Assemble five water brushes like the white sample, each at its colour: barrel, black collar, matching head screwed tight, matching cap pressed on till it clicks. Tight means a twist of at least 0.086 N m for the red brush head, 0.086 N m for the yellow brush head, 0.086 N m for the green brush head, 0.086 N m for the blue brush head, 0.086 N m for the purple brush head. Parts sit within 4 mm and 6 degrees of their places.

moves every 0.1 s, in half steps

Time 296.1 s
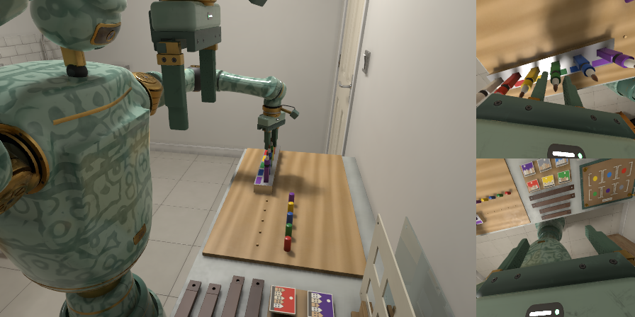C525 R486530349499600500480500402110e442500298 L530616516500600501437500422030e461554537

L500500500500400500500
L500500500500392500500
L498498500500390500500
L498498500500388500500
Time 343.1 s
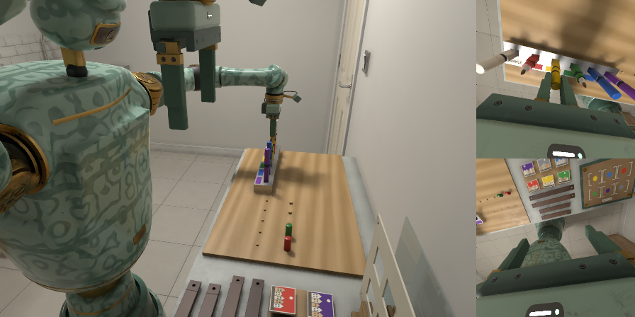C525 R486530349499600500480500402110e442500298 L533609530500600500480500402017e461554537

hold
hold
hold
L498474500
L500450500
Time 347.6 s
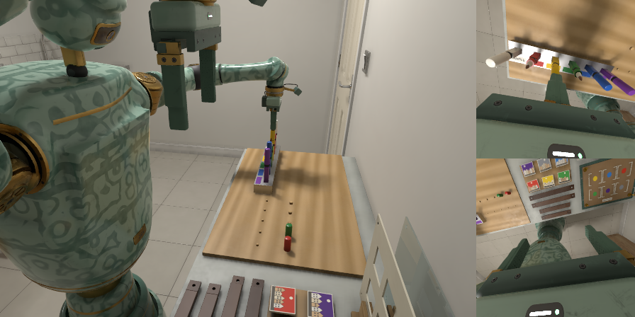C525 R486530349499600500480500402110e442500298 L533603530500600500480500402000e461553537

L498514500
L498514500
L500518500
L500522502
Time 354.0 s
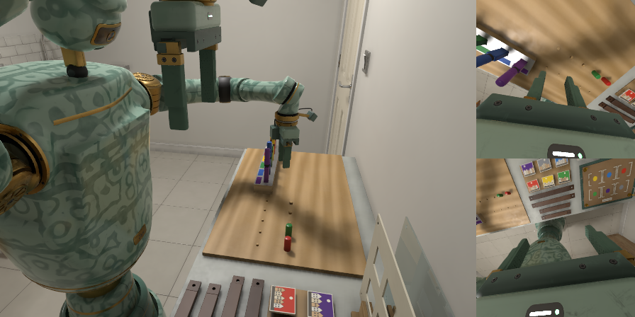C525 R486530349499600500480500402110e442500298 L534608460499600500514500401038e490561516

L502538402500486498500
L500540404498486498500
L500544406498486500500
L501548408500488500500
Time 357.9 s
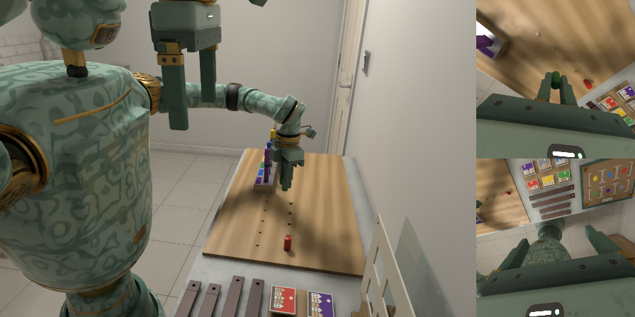C525 R486530349499600500480500402110e442500298 L533613446500600500532499405017e497564506

L494448597
L494450597
L494454599
L494456601
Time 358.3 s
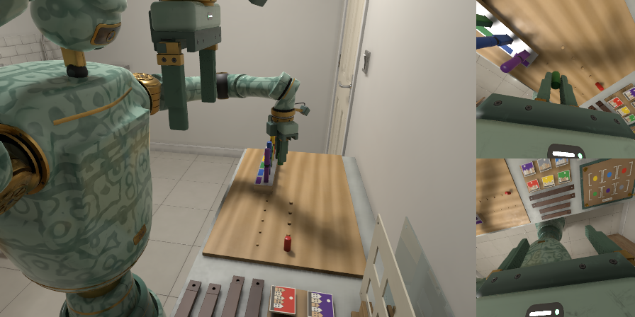C525 R486530349499600500480500402110e442500298 L532603467500600500532500405017e486558520

L494460601
L494464601
L494466603
L492470605
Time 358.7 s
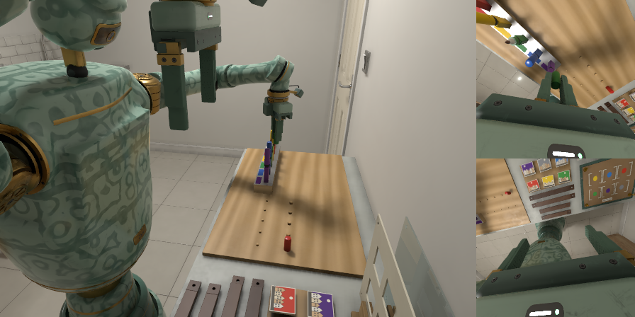C525 R486530349499600500480500402110e442500298 L531595489500600500532500405017e474554530

L492478605
L492488605
L496506594
L497522578
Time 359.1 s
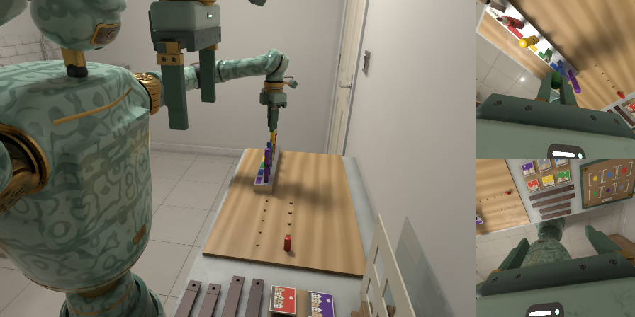C525 R486530349499600500480500402110e442500298 L530594511500600500532500405017e464552536

L497532550
L497532522
L498520506
hold
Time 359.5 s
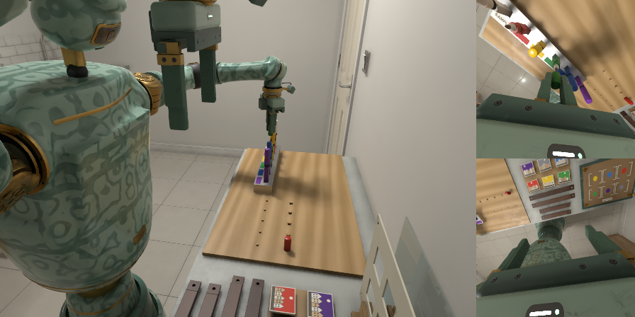C525 R486530349499600500480500402110e442500298 L530600516500600500532500405017e461552537

hold
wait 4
L502504500
L504508500
L504516500
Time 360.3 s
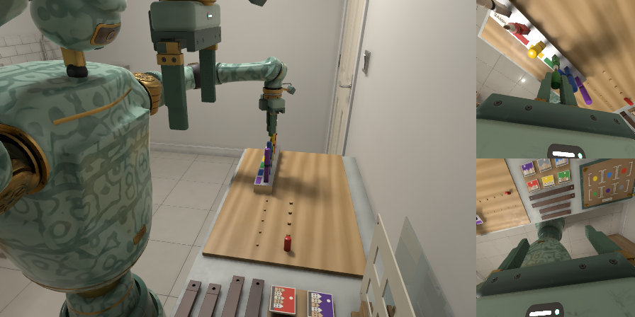C525 R486530349499600500480500402110e442500298 L530600516500600500532500405017e461552537

L502524500
L500530498
L498532498
L498528500
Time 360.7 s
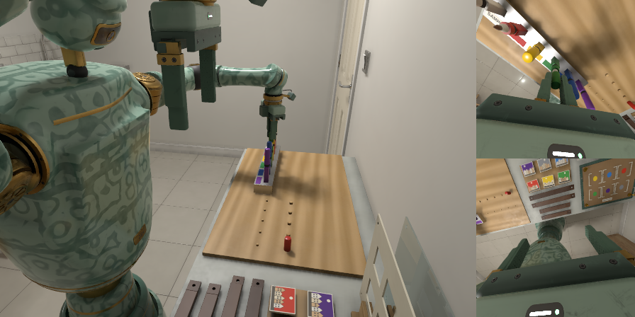C525 R486530349499600500480500402110e442500298 L530607515500600500532500405017e461553537

L500522502
L500512500
L498506500
L498502500
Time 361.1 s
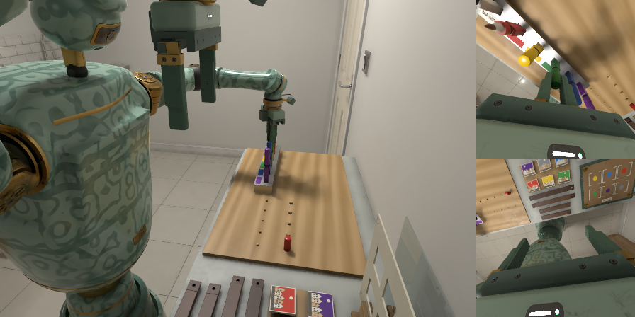C525 R486530349499600500480500402110e442500298 L530610516500600500532500405017e461554537

L500502500500500500513
L500502500
hold
hold
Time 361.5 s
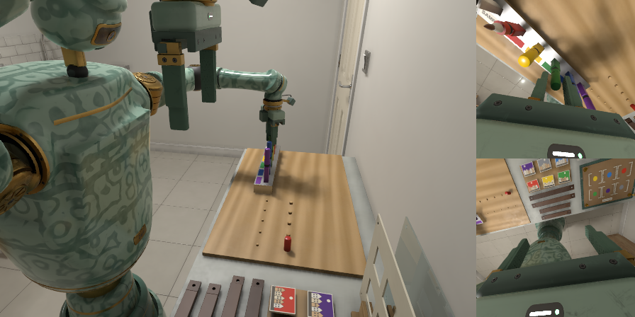C525 R486530349499600500480500402110e442500298 L530611516500600500532500405030e461554537

L498494498
L500478500
L500460500
L498458500
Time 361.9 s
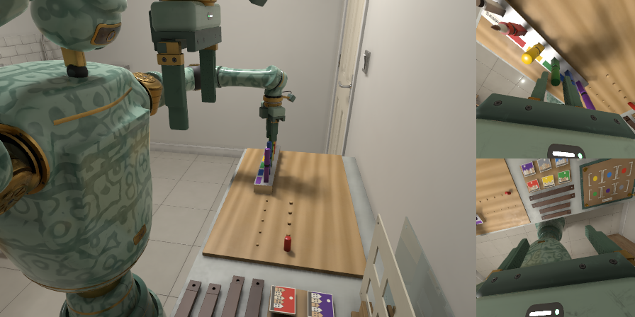C525 R486530349499600500480500402110e442500298 L530606516500600500532500405030e461553537

L498464500
L500480500
hold
hold
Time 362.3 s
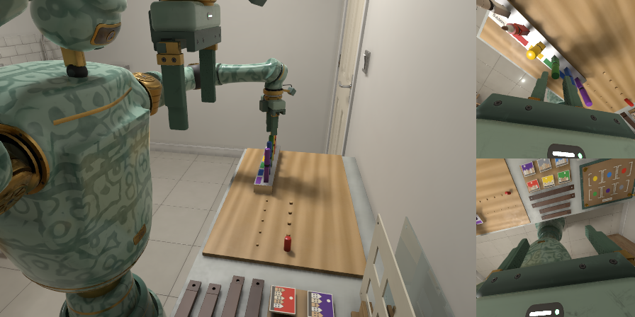C525 R486530349499600500480500402110e442500298 L530601516500600500532500405030e461553537

L498498500500500500470
hold
hold
hold
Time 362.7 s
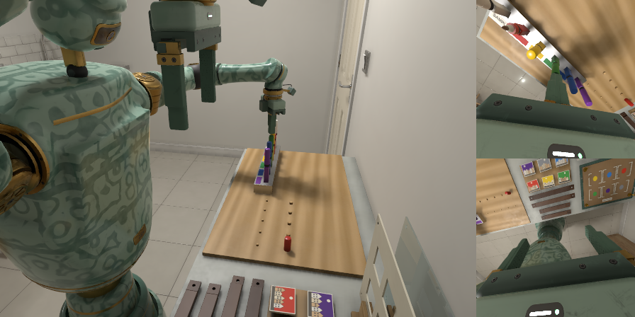C525 R486530349499600500480500402110e442500298 L530601516500600500532500405000e461553537

L500500500
L500506500
L500512500
L498516500
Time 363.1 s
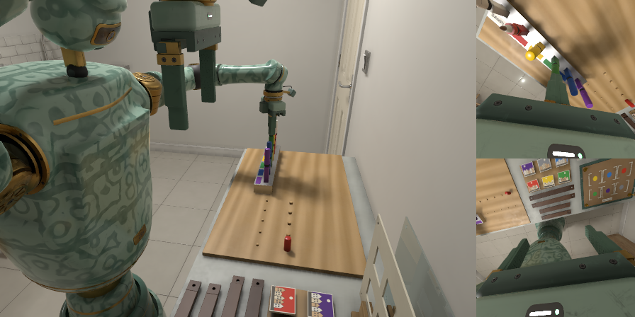C525 R486530349499600500480500402110e442500298 L530603516500600500532500405000e461553537

L498516500
L498514500
L500520500
L500524500
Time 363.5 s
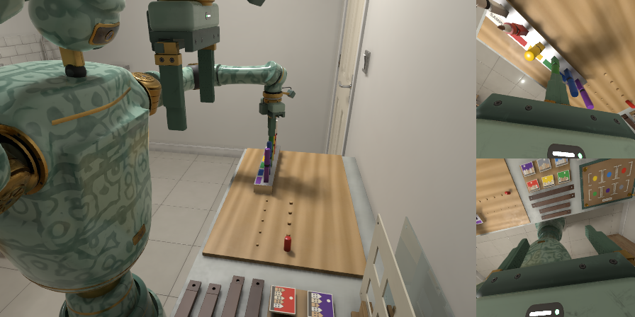C525 R485530348499600500480500402110e442500298 L530604515501600500532500405000e461553537

L500526500
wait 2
L500528502
hold
L498526500
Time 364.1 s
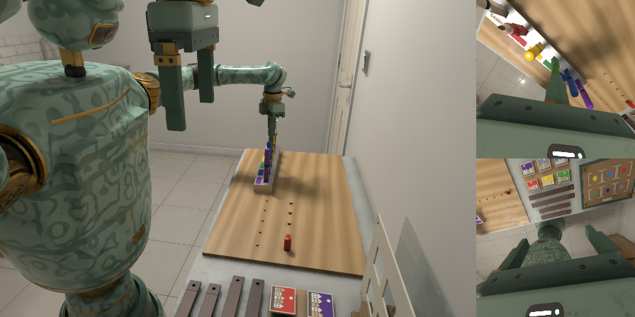C525 R485530348499600501480500402110e442500298 L530604515501600500532500405000e461553537

L500516500
L500504502
L500496502
L498488500
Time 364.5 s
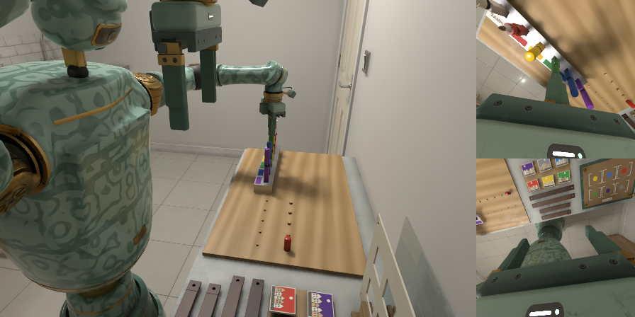C525 R486530349499600500480500402110e442500298 L530603516500600500532500405000e461553537

L498486498
L498492498500500500530
hold
hold
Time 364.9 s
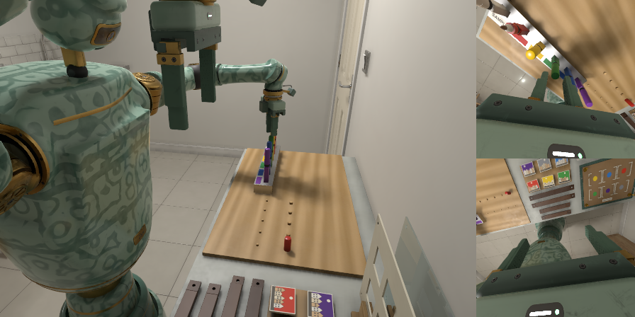C525 R486530349499600500480500402110e442500298 L530602515500600500532500405030e461553537

L500500500
L500502500
L500518500
L500534500
L500536500
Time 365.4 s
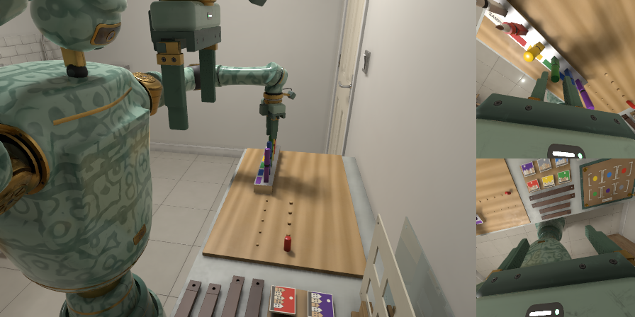C525 R486530349499600500480500402110e442500298 L530606515500600500532500405030e461553537

L498530500
L498516500
hold
hold
